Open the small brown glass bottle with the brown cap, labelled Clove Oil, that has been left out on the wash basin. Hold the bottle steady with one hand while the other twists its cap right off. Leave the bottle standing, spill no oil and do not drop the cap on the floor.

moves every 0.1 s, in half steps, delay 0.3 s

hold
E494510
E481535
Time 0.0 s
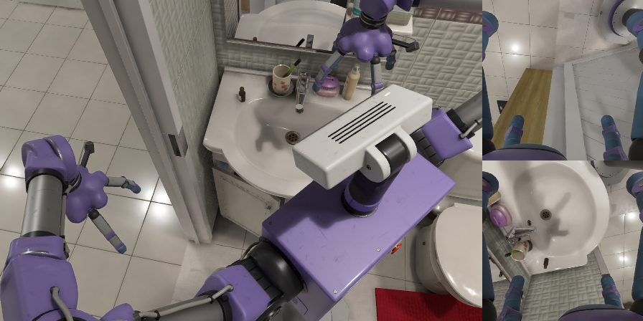C560 R570698431500600500406500467195t500390679i609500679m500609679r391500679 L404720339500600500576500564196t500610679i610500679m500390679r390500679

E464566
E453588
E451591
E461571
hold
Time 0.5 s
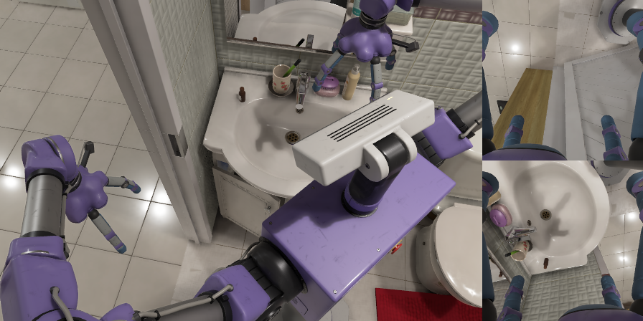C560 R570698431500600500406500467195t500390679i609500679m500609679r391500679 L404720339500600500576500564196t500610679i610500679m500390679r390500679

hold
hold
hold
hold
hold
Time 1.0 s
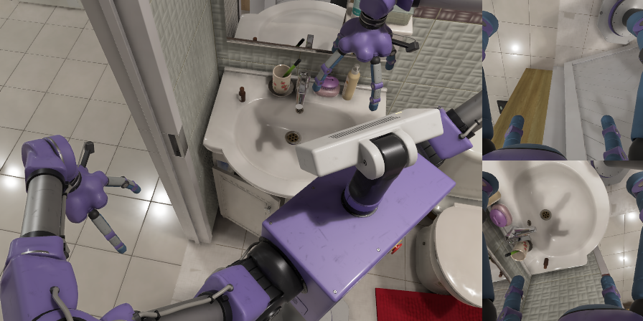C560 R570698431500600500406500467195t500390679i609500679m500609679r391500679 L404720339500600500576500564196t500610679i610500679m500390679r390500679

hold
E505499
E520495
E545487
E574478
E603470
E627463
E646457
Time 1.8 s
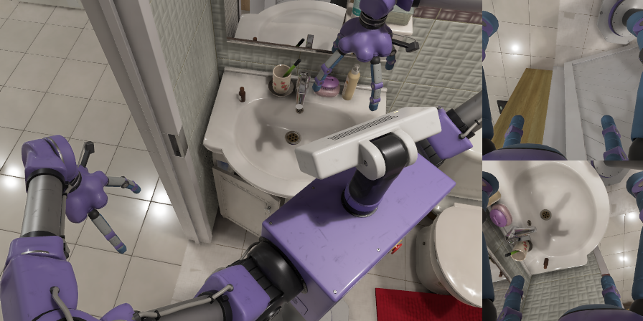C560 R570698431500600500406500467195t500390679i609500679m500609679r391500679 L404720339500600500576500564196t500610679i610500679m500390679r390500679

E659453
E665451
E664452
E656455
E640459
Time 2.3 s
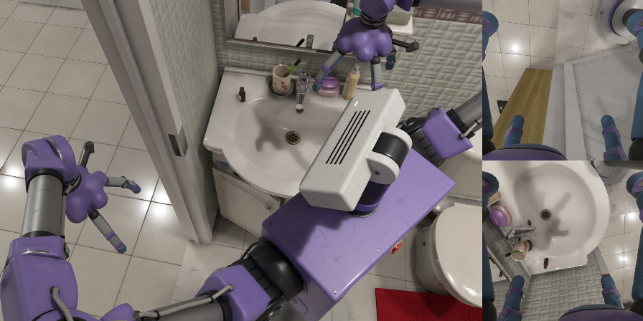C560 R570698431500600500406500467195t500390679i609500679m500609679r391500679 L404720339500600500576500564196t500610679i610500679m500390679r390500679

E619465
E592473
E562482
hold
hold
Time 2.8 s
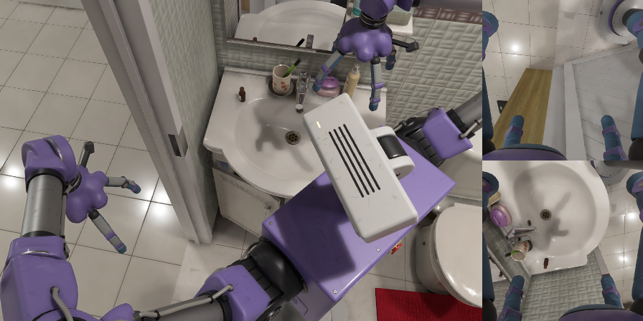C560 R570698431500600500406500467195t500390679i609500679m500609679r391500679 L404720339500600500576500564196t500610679i610500679m500390679r390500679

hold
hold
hold
hold
hold
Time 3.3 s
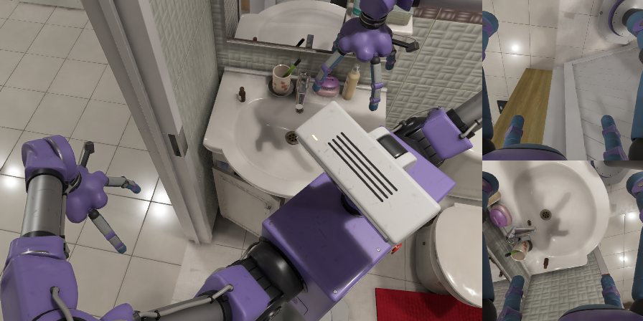C560 R570698431500600500406500467195t500390679i609500679m500609679r391500679 L404720339500600500576500564196t500610679i610500679m500390679r390500679

E496500
E483501
E462501
E437502
E412503
E389505
E368506
E351506
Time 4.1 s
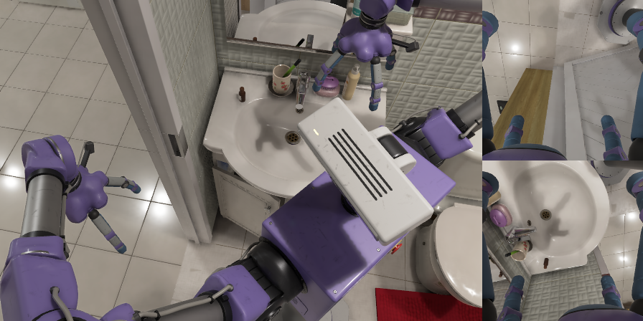C560 R570698431500600500406500467195t500390679i609500679m500609679r391500679 L404720339500600500576500564196t500610679i610500679m500390679r390500679

E337507
E328507
E323507
E323507
E328507
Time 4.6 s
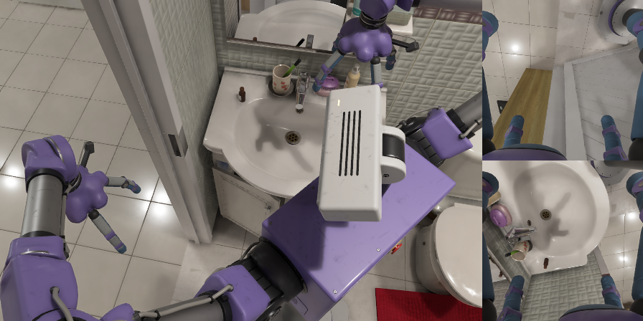C560 R570698431500600500406500467195t500390679i609500679m500609679r391500679 L404720339500600500576500564196t500610679i610500679m500390679r390500679

E338507
E352506
E369505
E390504
E414504
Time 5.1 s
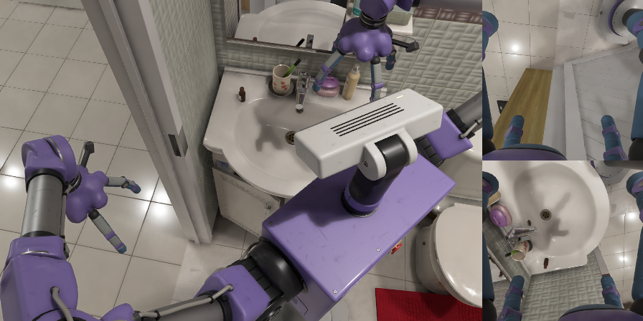C560 R570698431500600500406500467195t500390679i609500679m500609679r391500679 L404720339500600500576500564196t500610679i610500679m500390679r390500679

E440503
E466501
hold
hold
hold
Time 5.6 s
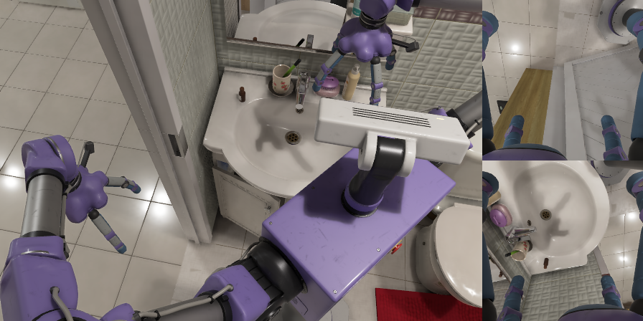C560 R570698431500600500406500467195t500390679i609500679m500609679r391500679 L404720339500600500576500564196t500610679i610500679m500390679r390500679

hold
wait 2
E503502
E521514
E551533
E583554
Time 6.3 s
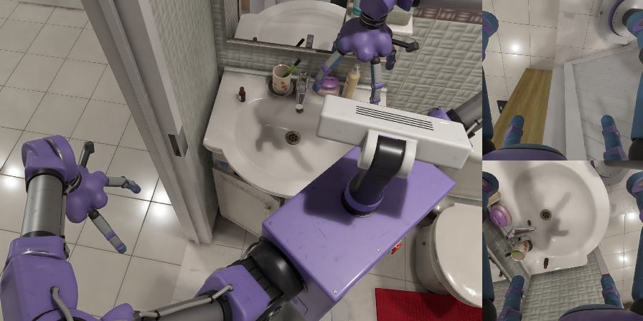C560 R570698431500600500406500467195t500390679i609500679m500609679r391500679 L404720339500600500576500564196t500610679i610500679m500390679r390500679

E607569
E615574
E605567
E577550
hold
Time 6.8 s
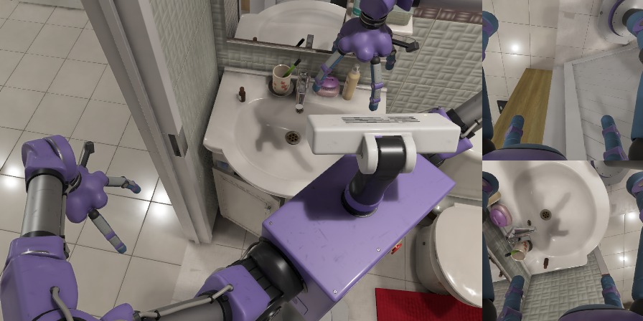C560 R570698431500600500406500467195t500390679i609500679m500609679r391500679 L404720339500600500576500564196t500610679i610500679m500390679r390500679

hold
hold
hold
hold
hold
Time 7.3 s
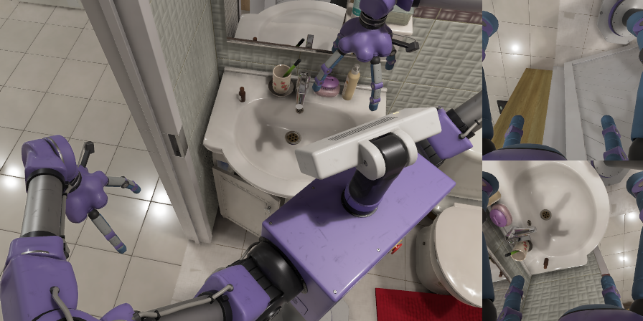C560 R570698431500600500406500467195t500390679i609500679m500609679r391500679 L404720339500600500576500564196t500610679i610500679m500390679r390500679

hold
Li502500500r499500500
Li510500496r490500496
Li517500492r483500492
Li522500488r477500488
Li523500486r474500483
Li520500486
Lr488500491
Lr494500495
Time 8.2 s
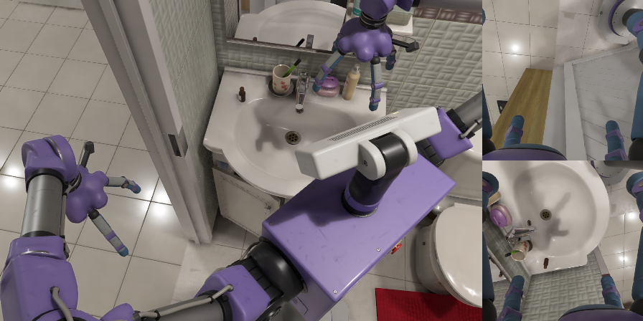C560 R570698431500600500406500467195t500390679i609500679m500609679r391500679 L404720339500600500576500564196t500610679i622500674m500390679r378500674

hold
R493494495498500504500t500511500i490500500m500490500r510500500 L500498496499500497500t500489500m500511500
R479484487493500510500t500512500i488500500m500488500r512500500 L497496486496498494500t500488500i501500499m500512500
R462472477487500521500t500511500i489500500m500489500r511500500 L495492476491494490500t500489500m500511500
R444460468481500529500t500507499i490500499m500490499r510500499 L492488466487492484500t500493500m500511500
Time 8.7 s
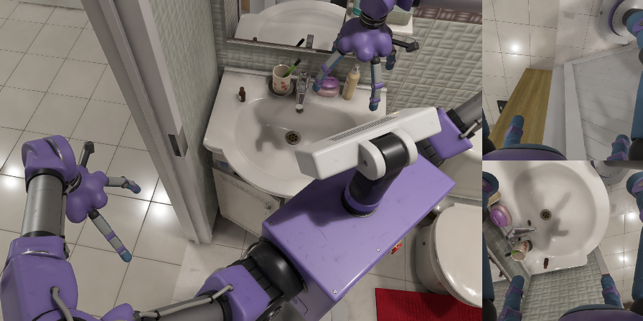C560 R570698431500600500406500467195t500390679i609500679m500609679r391500679 L404720339500600500576500564196t500610679i645500658m500390679r356500659

R429452462478500536500t500505500i489500500m500489500r511500500 L493484460484492480500t500495500m500511500
R417450456477502540500t500505500i489500500m500489500r511500500 L492484451483490478500t500495500m500511500r496500496
R408458455476502542500t500506500i488500500m500488500r512500500 L494484448481488477500t500494500m500511500
R404466460475502544500t500507500i489500500m500489500r511500500 L496484448480488474500t500493500m500511500
R400476464476502546500t500508500i489500500m500489500r511500500 L496486448480488474500t500492500m500511500
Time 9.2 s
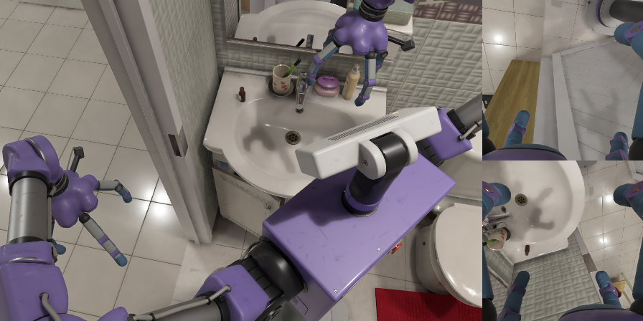C560 R558690424480597488408477469166t500406679i591500679m500591679r409500679 L404717332512599492573497568166t500594679i646500657m500409679r358500661

R400486471476504546500t500509500i488500500m500488500r512500500 L498488449480488474500t500492500m500511500
R401496478477508545500t500509500i488500500m500488500r512500500 L501490451480488474500t500492500m500512500
R401506488479510545500t500509500i488500500m500488500r512500500 L503494451480488474500t500492500m500512500
R408518502479512545500t500509500i488500500m500488500r512500500 L507498457482486475500t500492500m500512500
R421528519478514543500t500509500i488500500m500488500r512500500 L513502464482486475500t500492500m500512500
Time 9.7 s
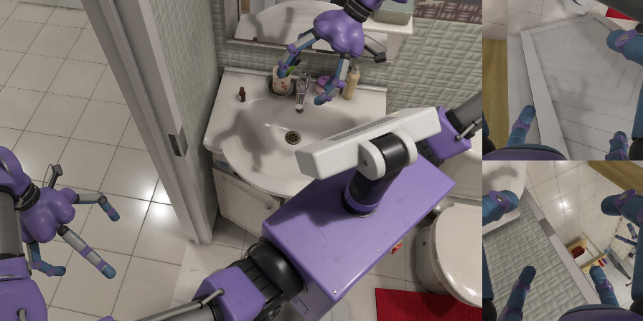C560 R534682414449581471421442478141t500415679i577500679m500577679r424500679 L403713319533593481565493576142t500585679i646500657m500423679r359500662

R434532528479514539500t500511500i488500500m500488500r512500500 L517506470483486478500t500492500m500512500
R449532533482512533500t500512500i488500500m500488500r512500500 L517508479488488482500t500489500m500512500
R463530532484512528500t500512500i487500500m500487500r513500500 L520510484492488484500t500488500m500513500
R472530531487510525500t500512500i487500500m500487500r513500500 L522512490491488485500t500488500m500513500
R478532532489510521500t500512500i487500500m500487500r513500500 L522514494493488486500t500487500m500513500
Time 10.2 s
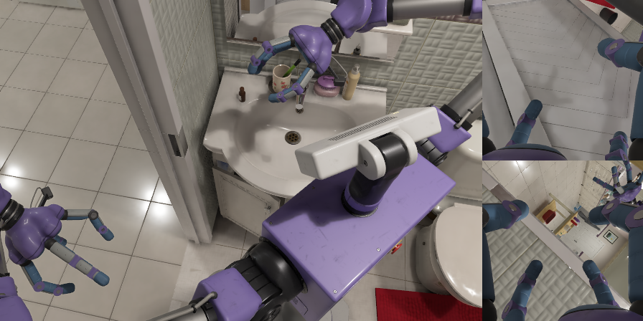C560 R508685415418546465451413501106t500432679i557500679m500557679r443500679 L407712307557577473551492585109t500571679i646500657m500442679r359500662

R482532532490512519500t500512500i494500500m500494500r506500500 L522514499495490487500t500487500m500506500
R487530531490514519500t500512500i494500500m500494500r506500500 L524514499497490488500t500487500m500506500
R488532528489514517500t500513500 L523516501496488490500t500487500m500504500
R490532528489514515500t500503499i493500498m500493498r507500498 L526518506496488490500t500498499m500504499
R493530527490514513500t500501500i499500500m500498500r501500500 L528518512498488490500t500493497i496500503m500513495r497500497
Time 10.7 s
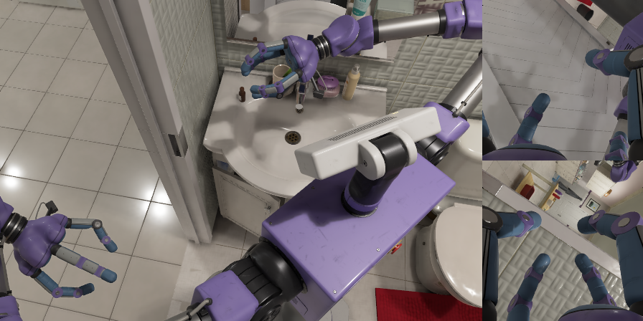C560 R501692423408523467471405515071t500449679i540500679m500540679r460500679 L412714304569568475541491591075t500553679i646500657m500459679r359500662

R495530528490514513500t500504499i494500498m500494498r506500498 L529520512500488489500t500497499i500500501m500502499r495500496
R496528524491514511500t500512497i487500495m500487495r513500495 L528518512500488489500t500490498i498500502m500510497r497500497
R499522519494512508500t500504500i502500500m500502500r498500500 L521514511500492494500t500486495i494500505m500516492r500500499
R499514513496508505500 L514508513502494496500t500483493i492500506m500523489r505500504
R499512513497508503500t500496502 L511506511502496496500t500504503i503500497m500489504r497500497
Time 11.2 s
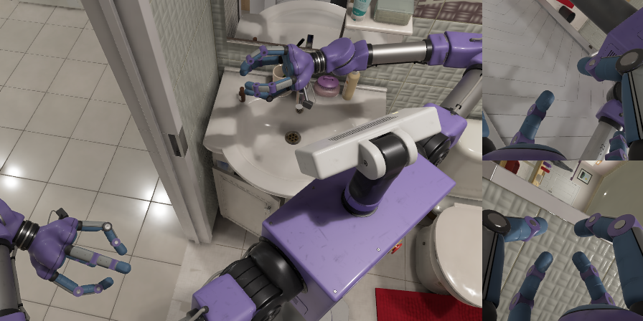C560 R498700431403505477489404527055t500460679i534500679m500534679r466500679 L419719306578560481530491595052t500540678i644500659m500469677r360500662

R501512513495508502500 L509508510500496496500m500481508r494500495
R501512513495508502500i501500501r499500501 L511508511499496497500
R502512512497506503500 L511508511501496498500
R502512510497506503500 L511508509501496498500r495500496
R502512512497508503500 L511506511502494496500r495500496
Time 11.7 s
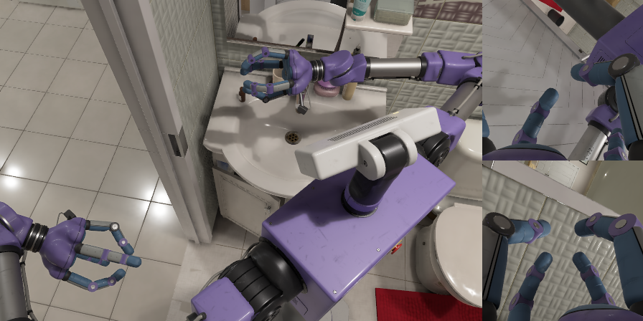C560 R498705436401497487499406533051t500464679i535500678m500535678r465500678 L425722310582555487523489597040t500532677i643500660m500472676r363500665

R502510512496508505500 L511506511r495500496
R502510510496506505500 L511508509502496496500r496500496
R503514512497506503500 L511508511500496496500
R502516516495510502500 L512510514502494496500r497500497
R503516519494512504500 L514512519501494498500
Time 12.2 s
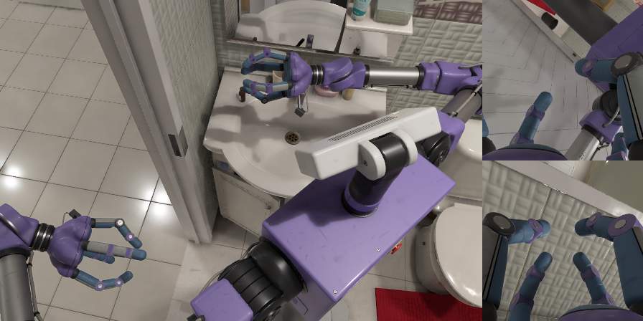C560 R498707440400493493504407536052t500464679i536500679m500536678r464500679 L428724312584554491519488597052t500536679i646500657m500464678r356500660

R505518519492512503500 L516512524502494496500r497500497
R504520521492512503500 L516510524500494496500r496500496
R504520521494514504500 L516510524500496496500
R504520521492514503500 L515512526500496496500r497500497
R506528531488520503500 L522520535499494493500
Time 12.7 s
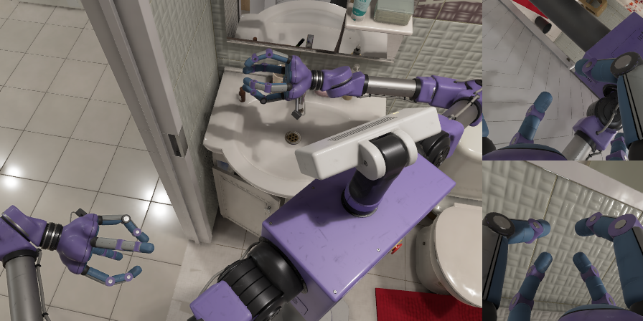C560 R499712444401489503511409541052t500464679i536500679m500536678r464500679 L431726317586551495513486598052t500536679i646500657m500464678r357500660

R511540546483528504500 L532530548500490489500
R513548557480534502500 L539540558499488487500r497500497
R514550565476538496500 L541546563497486486500
R512550568472538490500 L542552565497486486500r497500497
R512550568469534485500 L542552565498486484500r497500497
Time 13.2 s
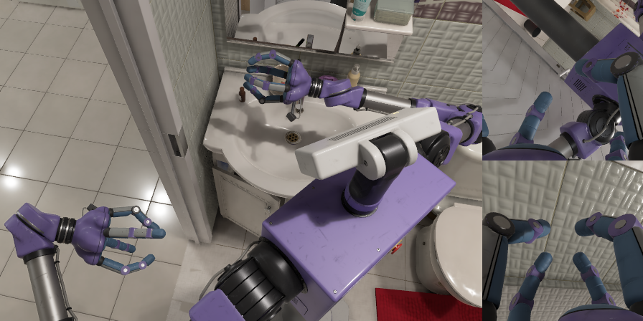C560 R501719453403486521522414547052t500464679i536500679m500536678r464500679 L437731326589546501506486599052t500536679i646500657m500464678r359500662

R508550568470528479500 L542554565498486484500r497500497
R502546568469522472500 L541556563497486486500r497500497
R496544561468514467500 L540556560497486488500r497500497
R489542552472506464500 L540556560497484488500
R483540541475500461500 L541556558497484486500
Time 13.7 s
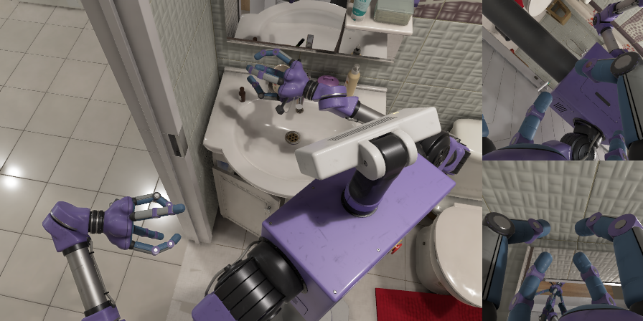C560 R504732470413501550531424557052t500464679i536500679m500536678r464500679 L448742342593534510494489599052t500536679i646500657m500464678r361500663

R479536530476494459500 L539556556497486486500r494500495
R477536525478490460500 L539556556497486488500
R474536520480488459500 L541556556495486487500
R472538514483486458500 L542558555495486487500r495500496
R470542509485486454500 L541558556495486487500r495500496
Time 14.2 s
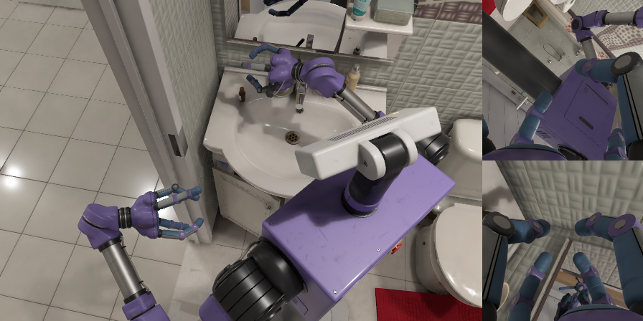C560 R501746485425544549511434575052t500464679i536500679m500536678r464500679 L460758359595520522479495598052t500536679i646500657m500464678r363500665

R471546507487488453500 L543558557494486489500r495500496
R471548507490490452500 L543560557494488489500r496500496
R476550510490490452500 L546558556495488487500
R484548513492490453500 L544556555495488487500
R491546516493490454500 L541554552494490489500
